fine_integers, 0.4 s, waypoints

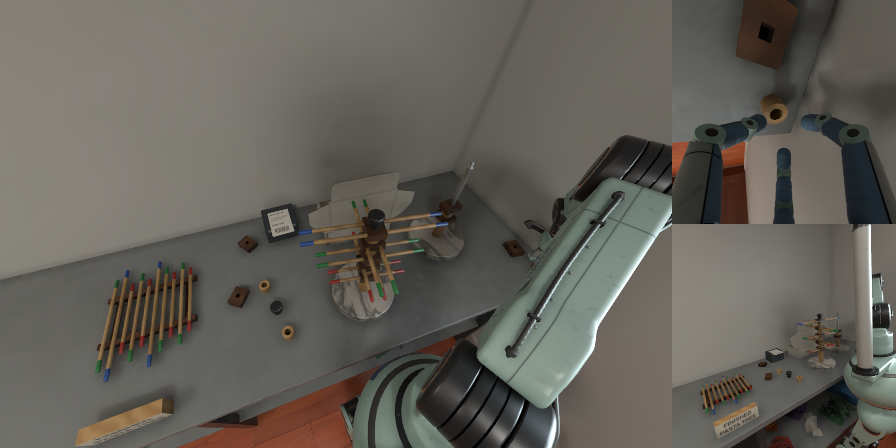R 174 -632 65, -13 -35 -93, -34 -86 38, 46, tips 0 -31 147, 27 15 147, -27 15 147. Base. Head -22 50. Camera 39 181 766, 59 -24 -77, -38 -93 0
17396,-63158,6478,27117,-5197,-944,4562,0,-3104,14667,2661,1545,14668,-2662,1513,14655,0,0,0,-3860,8780

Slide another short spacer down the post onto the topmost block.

17902,-63030,5283,27113,-5190,-940,4613,0,-3052,14688,2694,1554,14676,-2696,1524,14664,5,3,1,-3855,8780
